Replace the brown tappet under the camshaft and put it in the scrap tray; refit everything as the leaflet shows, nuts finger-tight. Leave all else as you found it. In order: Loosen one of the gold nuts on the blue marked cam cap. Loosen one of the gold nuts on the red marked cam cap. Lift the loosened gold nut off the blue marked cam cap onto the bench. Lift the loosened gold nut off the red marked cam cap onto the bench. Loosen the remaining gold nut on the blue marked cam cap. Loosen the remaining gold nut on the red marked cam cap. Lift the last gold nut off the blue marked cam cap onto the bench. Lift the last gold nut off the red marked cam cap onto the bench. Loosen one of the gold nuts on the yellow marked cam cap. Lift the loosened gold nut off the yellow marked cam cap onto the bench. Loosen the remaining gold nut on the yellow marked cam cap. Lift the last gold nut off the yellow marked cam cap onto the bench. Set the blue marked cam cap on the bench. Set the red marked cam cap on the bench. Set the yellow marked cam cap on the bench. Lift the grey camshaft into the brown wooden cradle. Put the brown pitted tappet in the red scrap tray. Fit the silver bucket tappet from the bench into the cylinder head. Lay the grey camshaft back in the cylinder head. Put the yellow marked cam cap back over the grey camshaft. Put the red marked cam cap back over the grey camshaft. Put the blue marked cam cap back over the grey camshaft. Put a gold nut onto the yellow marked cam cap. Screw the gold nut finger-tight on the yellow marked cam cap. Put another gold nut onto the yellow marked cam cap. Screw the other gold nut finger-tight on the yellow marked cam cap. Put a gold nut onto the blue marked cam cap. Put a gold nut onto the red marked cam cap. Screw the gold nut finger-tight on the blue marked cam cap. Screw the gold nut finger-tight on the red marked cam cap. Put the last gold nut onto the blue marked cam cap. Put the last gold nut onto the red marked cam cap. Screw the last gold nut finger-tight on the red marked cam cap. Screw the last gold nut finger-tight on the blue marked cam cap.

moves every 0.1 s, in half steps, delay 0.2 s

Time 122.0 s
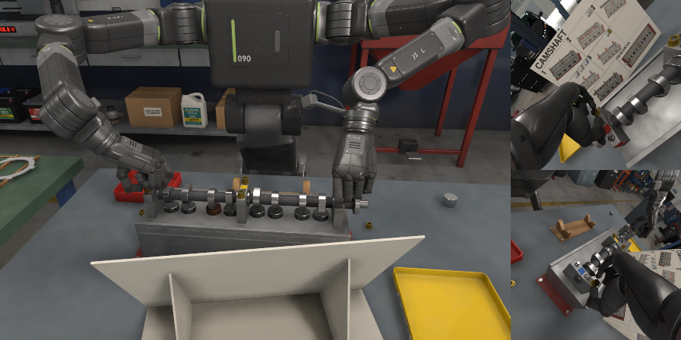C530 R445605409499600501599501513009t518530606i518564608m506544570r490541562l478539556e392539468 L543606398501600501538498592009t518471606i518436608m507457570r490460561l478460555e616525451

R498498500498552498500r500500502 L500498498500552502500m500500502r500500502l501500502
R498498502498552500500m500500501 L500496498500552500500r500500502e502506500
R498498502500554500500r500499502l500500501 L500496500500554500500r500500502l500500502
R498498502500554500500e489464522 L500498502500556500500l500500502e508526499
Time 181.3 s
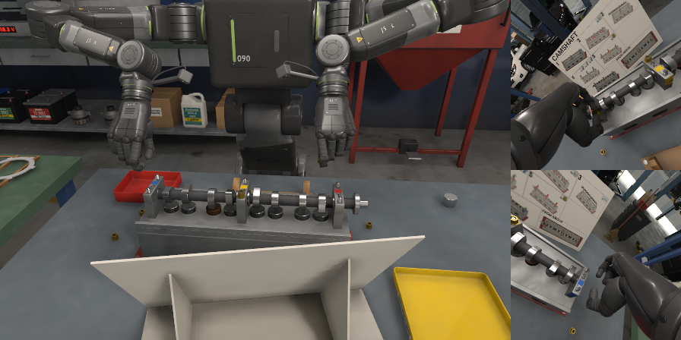C530 R444596420500600501481501402012t518528606i518566608m507544574r490540566l478539560e379533487 L538595418500600501516499599002t517466606i518442608m506455563r490457556l478458550e613519450

R609506469502598500500e663510367 L567562549498570500500e585584618
R607506471502596502500 L564576558500566500500
R607504471500596502500 L558590557500562500500
R605506471500596500500e684468444 L551600546500556500500e520538560
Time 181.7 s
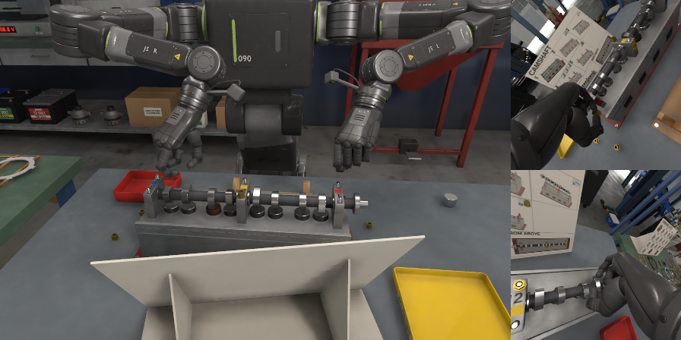C530 R466597413501600500425501434012t518528606i518566608m507544574r490540566l478539560e407532456 L552604425501600500561499579002t517466606i518442608m506455563r490457556l478458550e634534473

R597506473500588500500e671462464 L542610529500548500500
R587502470496578501500e641508483 L537616517500540500500
R562514481500556500500e596554491 L525610509498532500500e488522469
R533522489500534500500 L519598505498524500500e485528468
